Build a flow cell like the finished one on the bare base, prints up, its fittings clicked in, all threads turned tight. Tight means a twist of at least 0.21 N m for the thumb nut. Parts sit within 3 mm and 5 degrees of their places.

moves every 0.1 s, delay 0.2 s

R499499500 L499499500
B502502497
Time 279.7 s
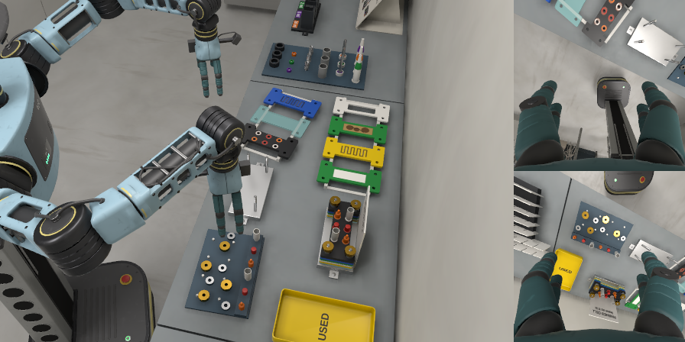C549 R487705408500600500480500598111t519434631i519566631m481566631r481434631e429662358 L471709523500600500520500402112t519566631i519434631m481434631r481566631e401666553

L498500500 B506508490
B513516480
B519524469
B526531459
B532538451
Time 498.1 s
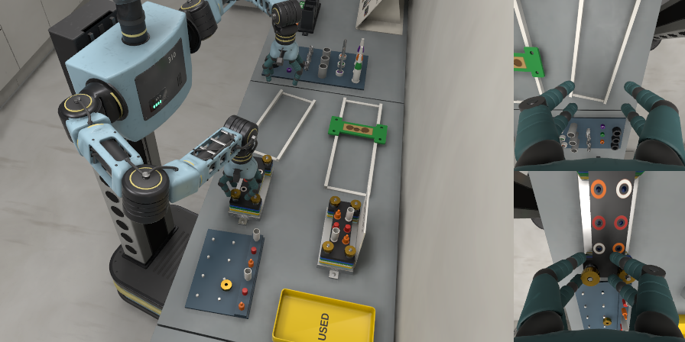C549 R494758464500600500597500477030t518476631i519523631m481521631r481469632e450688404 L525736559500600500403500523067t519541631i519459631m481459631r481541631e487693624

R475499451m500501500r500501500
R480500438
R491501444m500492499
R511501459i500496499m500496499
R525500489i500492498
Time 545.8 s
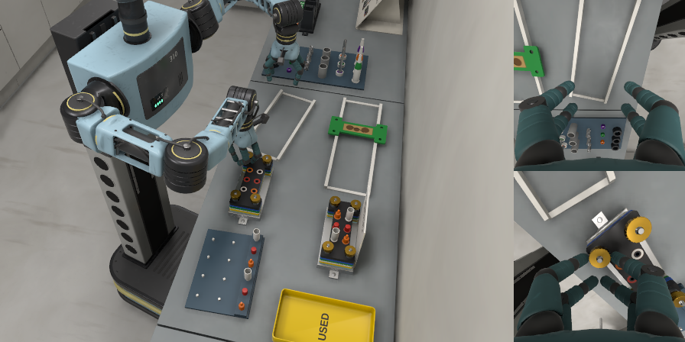C549 R494759492500600500562499422029t517478630i519523632m481509626r481491626e465690422 L526737559500600500403500523067t519541631i519459631m481459631r481541631e487693624

R498470472500503500500t501499501i500498499m500509504r500492504
R497477457500503500500t501502500i500493498m500500502r500500502
R496486444500503500500t500513496i500478492m500482494r500518494e467490459
R496495437500504500500t500507498i500490497m500492498r500508498e461495457
R496501433500504500500t500499501i500505502m500506502r500494502e457497459
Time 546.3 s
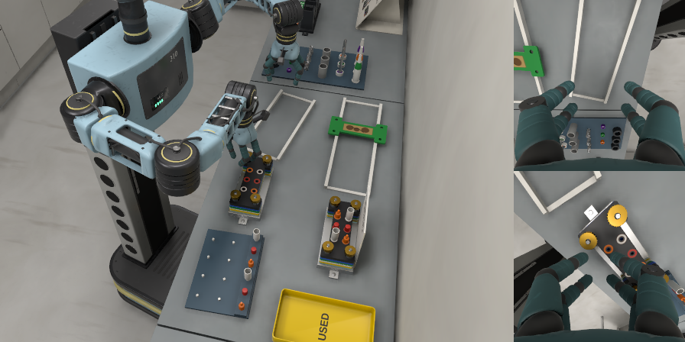C549 R494750484501600500560499420026t518478631i519521631m481518630r481482630e461686415 L526737559500600500403500523067t519541631i519459631m481459631r481541631e487693624

R496504433500504500500e456500464
R496505433t500496502e455500468
R496504433499503500500
R496504433499503500500
R495504432499504501500m500501500
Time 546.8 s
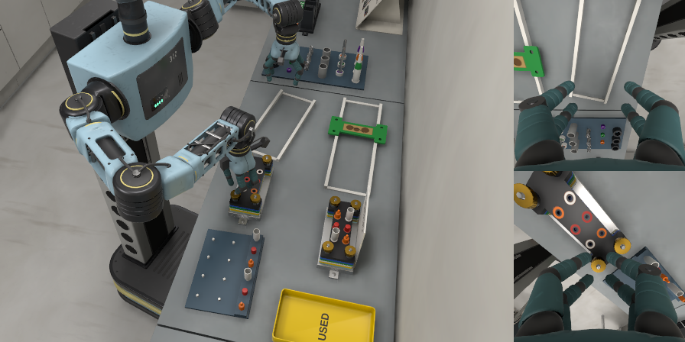C549 R493750457501600501556500417020t518481631i519518631m481518631r481482631e443685399 L526737559500600500403500523067t519541631i519459631m481459631r481541631e487693624

R495505432499504501500r500499500
R495504432
R496504433499503500500e469501491
R496504433500503500500e471498493
R496504433500504500500
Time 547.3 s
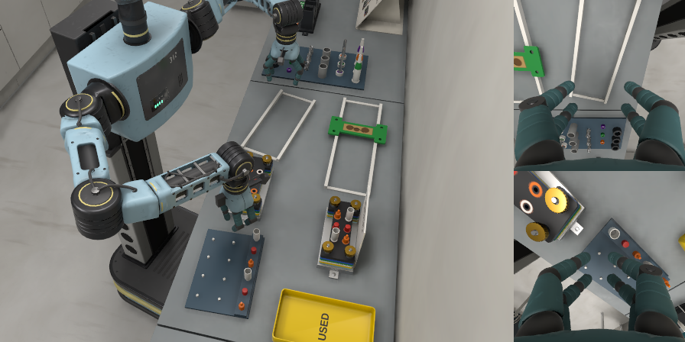C549 R492752429500600501552500415022t518481631i519519631m481519631r481481631e426686391 L526736559500600500403500523067t519541631i519459631m481459631r481541631e487693624

R496504433499504500500
R496504434499503500500
R497504436499503500500
R497504439499503499500
R497507449499503499500
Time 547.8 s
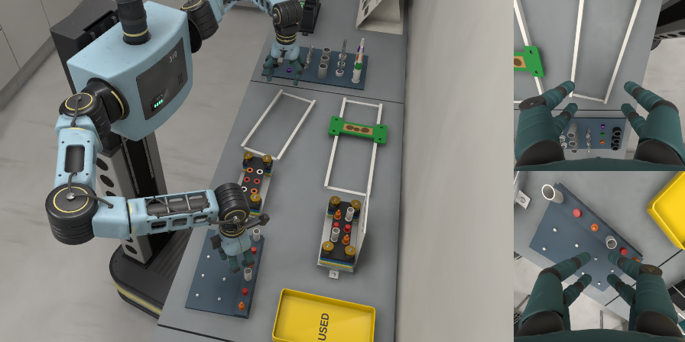C549 R490753401500600501548501412022t518481631i519519631m481519631r481480631e415687388 L526736559500600500403500523067t519541631i519459631m481459631r481541631e487693624

R498511463
R499514478499502500500
R499516490
R499513498
R499508500
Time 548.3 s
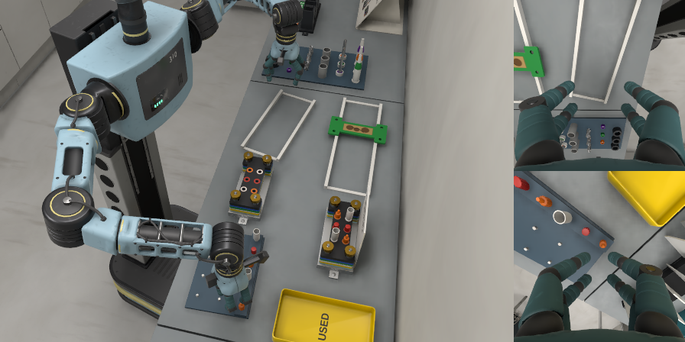C549 R489757380500600501545501410022t518481631i519519631m481519631r481480631e414689388 L526736559500600500403500523067t519541631i519459631m481459631r481541631e487693624

hold
hold
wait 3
R500499502
hold
hold
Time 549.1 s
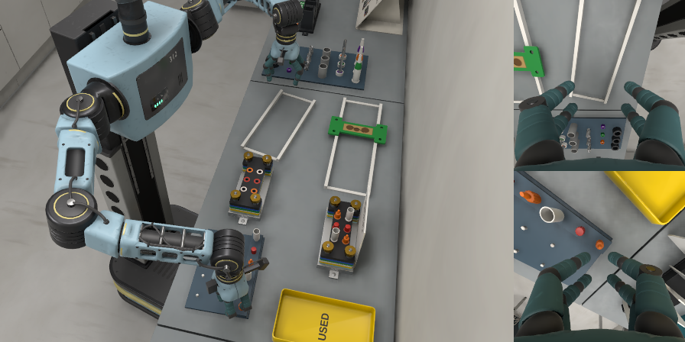C549 R489761380500600500544500410022t518481631i519519631m481519631r481480631e415690388 L526736559500600500403500523067t519541631i519459631m481459631r481541631e487693624

hold
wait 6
R502512501
R504523501e509505502
R504529501e512506502
R501524500
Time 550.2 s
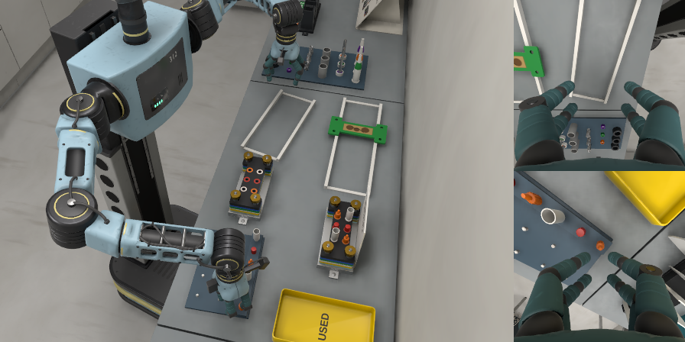C549 R490761380500600500544500410022t518481631i519519631m481519631r481480631e415690388 L526736559500600500403500523067t519541631i519459631m481459631r481541631e487693624

R500515500
R499506500
hold
Rt500505500i500495500m500495500r500505500
hold
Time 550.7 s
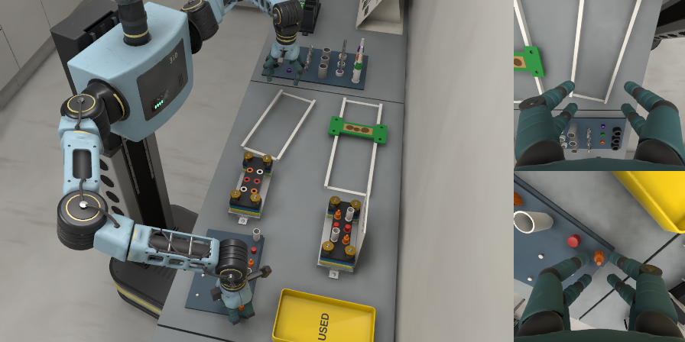C549 R491770380500600500544500410022t518481631i519519631m481519631r481480631e418692389 L526736559500600500403500523067t519541631i519459631m481459631r481541631e487693624

Rt500505500i500495500m500495500r500505500
Rt500505500i500495500m500495500r500505500
Rt500503499i500496499m500496499r500504499
Rt500506498i500491497m500492497r500508497
Rt500504498i500492497m500494498r500506498
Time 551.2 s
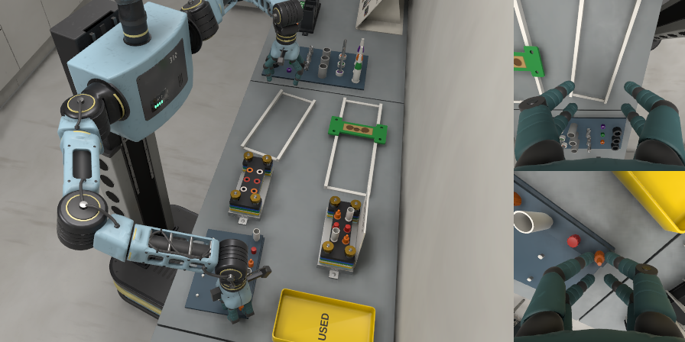C549 R491770380500600500544500410011t518487631i519514631m481514631r481486631e418692389 L526736559500600500403500523067t519541631i519459631m481459631r481541631e487693624

Rt500505498i500492497m500495498r500505498
hold
Ri500492497
hold
Rm500498499r500502499
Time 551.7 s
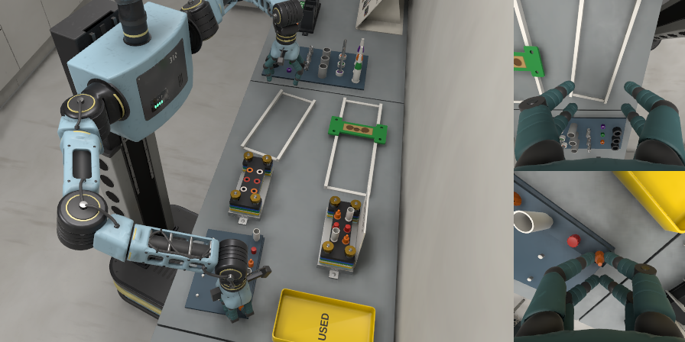C549 R491770380500600500544500410009t518488631i519513631m481507629r481493629e418692389 L526736559500600500403500523067t519541631i519459631m481459631r481541631e487693624

hold
R499492500
R499478501500498500500
R499462505500496500500
R499449512500492500500
R500449525500489500500
R501457539500486500500
R503471553500486500500
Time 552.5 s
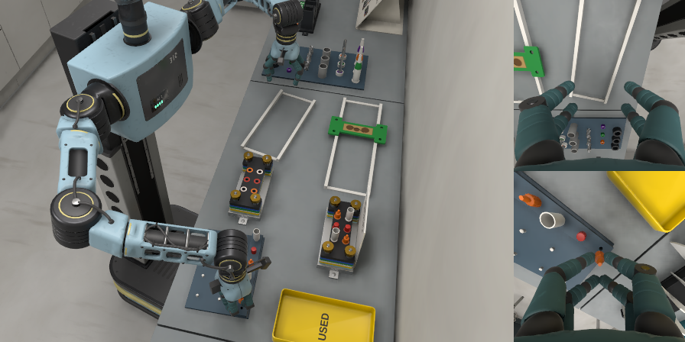C549 R491760381500600500547500412009t518488631i519513631m481507629r481493629e416689388 L526736559500600500403500523067t519541631i519459631m481459631r481541631e487693624

R504485563500487501500e512492502
R504495569500487501500
R504500572501488501500
R504502573501488500500
R504503573501488500500
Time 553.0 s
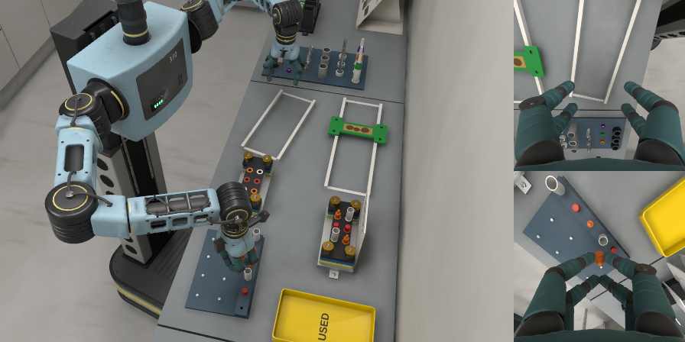C549 R492749402500600499563499422009t518488631i519513631m481507629r481493629e417685389 L526736559500600500403500523067t519541631i519459631m481459631r481541631e487693624

R503503572501488500500e535498511
R503503572501488500500
R503502572501488500500
R503502572501488500500
R503502572501488500500
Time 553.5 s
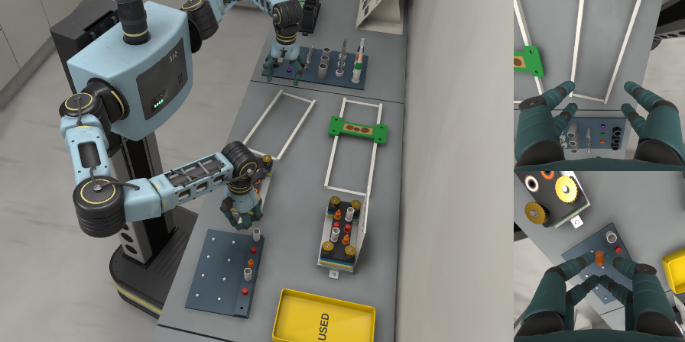C549 R494750432500600499576500435009t518488631i519513631m481507629r481493629e430685392 L526737559500600500403500523067t519541631i519459631m481459631r481541631e487693624

R503502572501488500500
R503502570501489500500e546501535
R504502567501489499500e542500536
R503504558501490499500i500491496
R502508545501491499500
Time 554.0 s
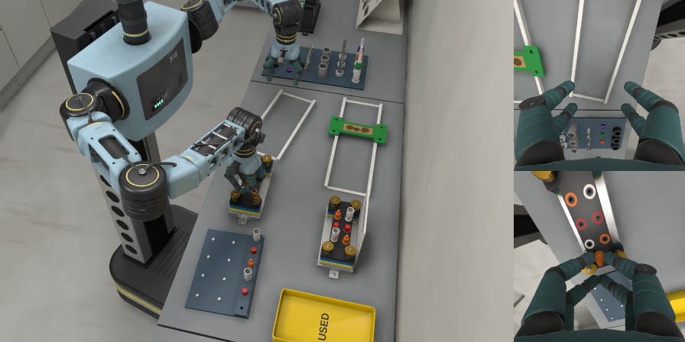C549 R496751462499600499586500449009t518488631i519513631m481507629r481493629e449686403 L526736559500600500403500523067t519541631i519459631m481459631r481541631e487693624

R500513529501493500500
R499516514
R499515504501497500500
hold
R499504499500499499500
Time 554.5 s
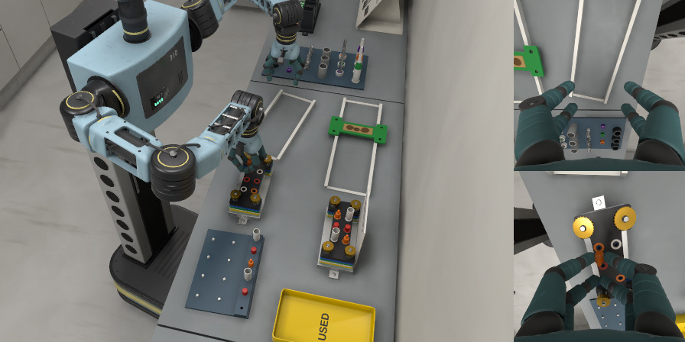C549 R497755481499600500591500459008t518488631i519513631m481507629r481493629e460688415 L526737559500600500403500523067t519541631i519459631m481459631r481541631e487692624

hold
hold
hold
hold
hold
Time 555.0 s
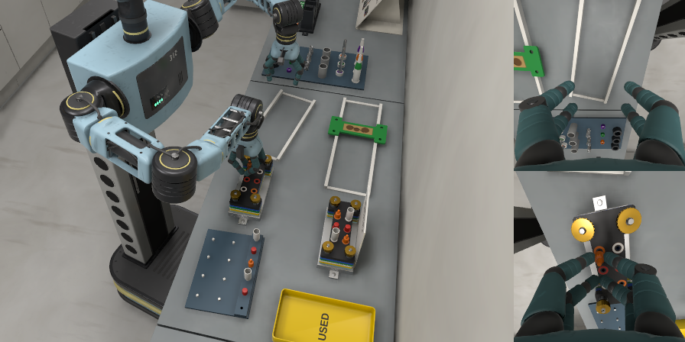C549 R497757481500600500592500460008t518488631i519513631m481507629r481493629e460689415 L526737559500600500403500523067t519541631i519459631m481459631r481541631e487692624

hold
R498499499
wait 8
R499500500
R499501501
hold
R499502501
R499503500
R499504500
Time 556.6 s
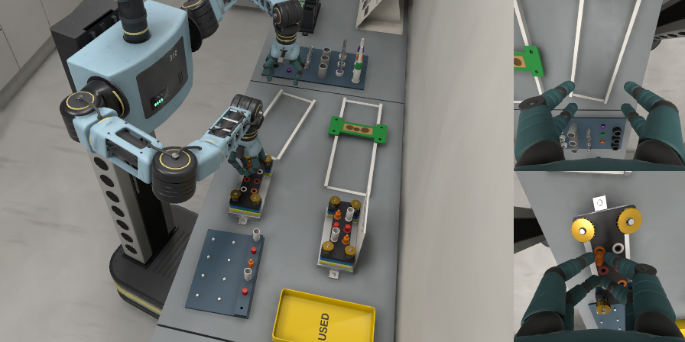C549 R497757481500600500592500460008t518488631i519513631m481507629r481493629e460689415 L526737559500600500403500523067t519541631i519459631m481459631r481541631e487692624

R499504500
R499503500
hold
hold
R498500499
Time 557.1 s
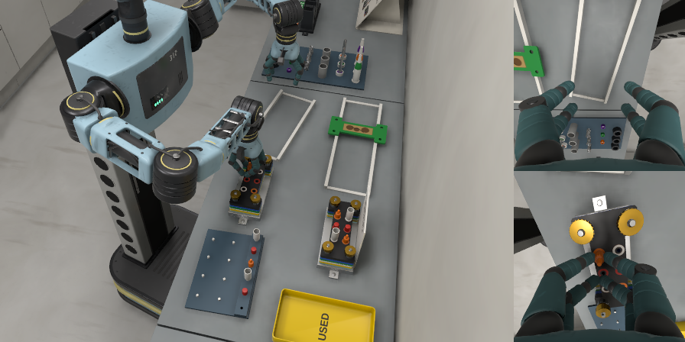C549 R498759481500600500592500460008t518488631i519513631m481507629r481493629e461690415 L526737559500600500403500523067t519541631i519459631m481459631r481541631e487692624

hold
hold
hold
R498502500t500514494i500478489m500485492r500515492
R498504501t500527484i500462473m500468477r500532477
R498507501t500536473i500452453m500459458r500541458
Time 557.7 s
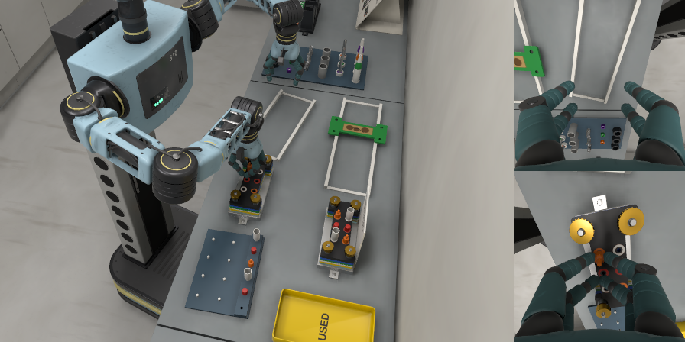C549 R497759481500600500592500460008t518488631i519513631m481507629r481493629e460690415 L526737559500600500403500523067t519541631i519459631m481459631r481541631e487692624

R499509500
R499511499t500534475r500540459
R499514499i500452453
Rt500534475
hold
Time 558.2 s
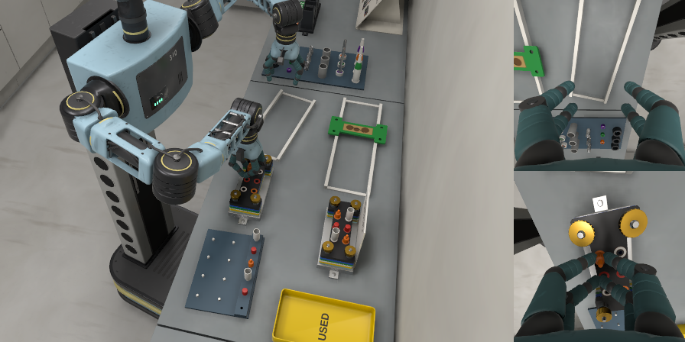C549 R497761481501600500592499460005t518490629i519512630m481504628r481495628e461691415 L526736559500600500403500523067t519541631i519459631m481459631r481541631e487692624

hold
R498508498
R498504498
R498500498
R498497498
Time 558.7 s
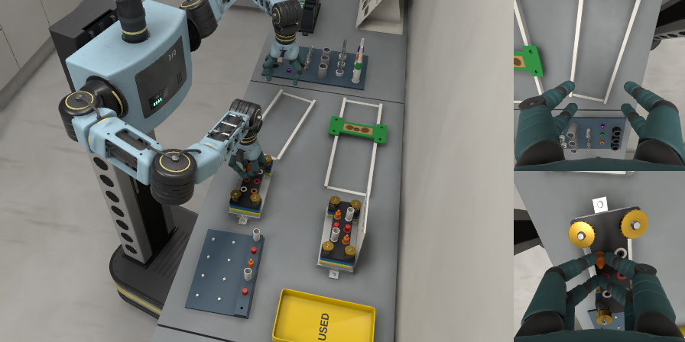C549 R497761481502600501592499461004t518491629i519512630m481504628r481495628e460691415 L525737560500600500403500523067t519541631i519459631m481459631r481541631e487692624

R498497498
hold
hold
R499497499
hold
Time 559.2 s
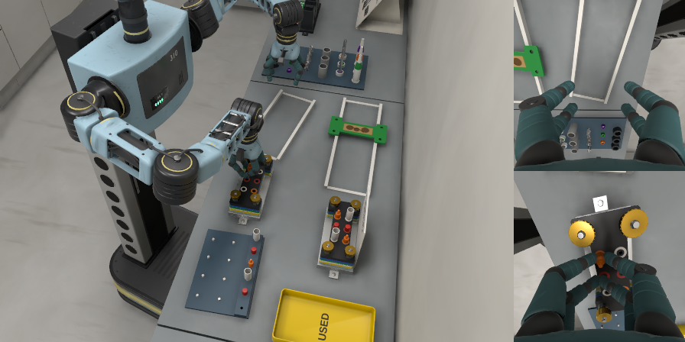C549 R497761481500600500592500460005t518491629i519512630m481504628r481495628e460691415 L526737559500600500403500523067t519541631i519459631m481459631r481541631e487692624

hold
Rt500519490i500469481m500475483r500525483
R499498499t500501500i500501500m500501500r500501500
Rt500498500i500502500m500502500r500498500
R499497498t500497500i500504500m500504500r500496500
R499486496500496500500t500494500i500505500m500507501r500492501e499491498
R499474493500491500500t500493501m500509502r500491502e496485493
R499466483500485500500m500509502r500491502e489481486
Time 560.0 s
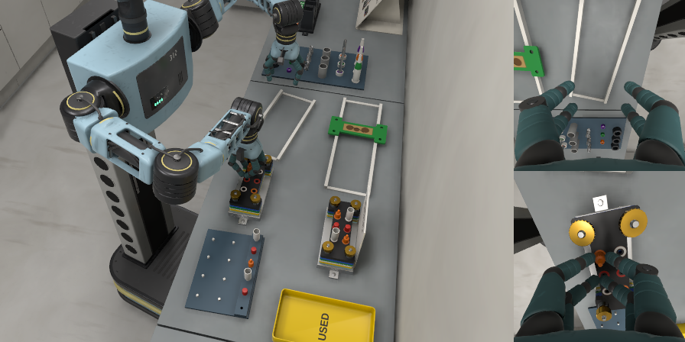C549 R497760481500600500592500460012t518487630i519515631m481508628r481493628e461691415 L526736559500600500403500523067t519541631i519459631m481459631r481541631e487692624

R499467471500482500500e482482479
R499475455500479500500m500504501r500496501
R500484442500478500500
R500494434500477500500
R501501430500478500500
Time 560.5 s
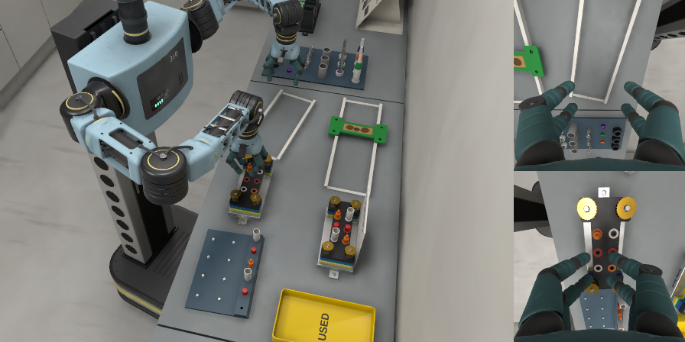C549 R498749473501600500598499480022t518480631i519519631m481518631r481482630e455684409 L526737559500600500403500523067t519541631i519459631m481459631r481541631e487693624

R501505430499479500500m500501500r500499500
R501506430499480500500e463501478
R500507430499480500500
R500507429499480500500
R501507429499480500500
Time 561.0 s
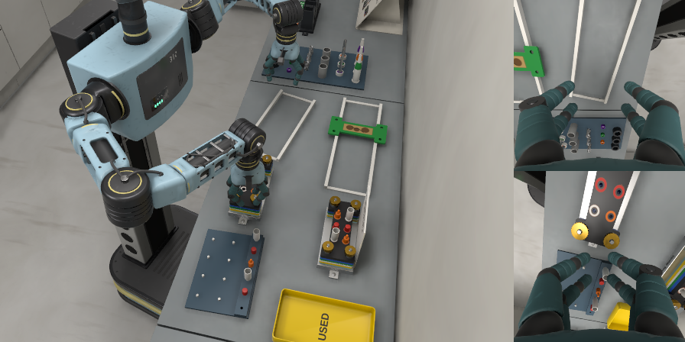C549 R499748444501600501599499511023t518480631i519520631m481519631r481481631e439685396 L526736559500600500403500523067t519541631i519459631m481459631r481541631e487693624

R501507429499480500500
R501507429499480500500
R501507430499480500500e487502496
R501507432499480500500e491502497
R500507437499481500500e496501499
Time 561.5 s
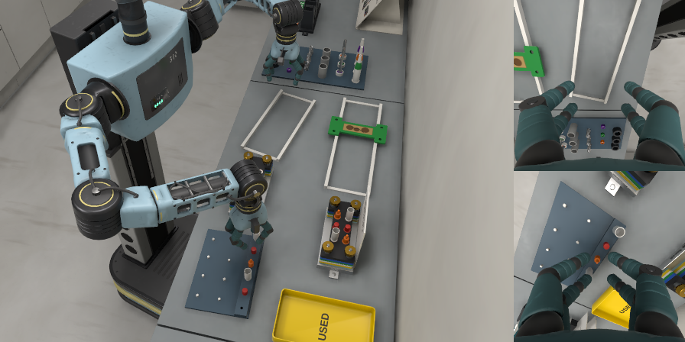C549 R499751415500600501592499539023t518480631i519520631m481519631r481481631e427687391 L526736559500600500403500523067t519541631i519459631m481459631r481541631e487693624

R500510449499483500500
R500513463499486500500
R500517480499490500500
R500517492499494499500
R499513498499497499500
